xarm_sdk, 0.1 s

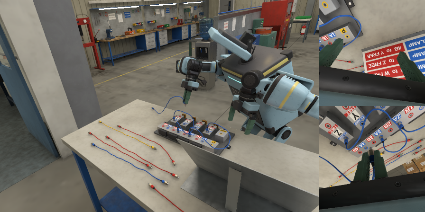R 496 10 205, 37 19 -91, -19 97 13, 11. L 372 336 207, 19 1 -98, 0 100 1, 110. Base. Camera 841 937 686, -18 -87 -45, -96 24 -10
right.set_servo_cartesian([495.5, 10.5, 205.4, 171.8, 23.2, -172.3])
right.set_gripper_position(82)
left.set_servo_cartesian([371.8, 335.7, 207.4, 179.7, 11.2, 179.9])
left.set_gripper_position(850)
base.move(0.0, 0.0, 0.0)

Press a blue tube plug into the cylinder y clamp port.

right.set_servo_cartesian([500.4, 12.6, 177.8, 175.9, 30.3, -165.9])
right.set_gripper_position(3)
left.set_servo_cartesian([371.7, 335.6, 207.5, 179.7, 11.2, 179.9])
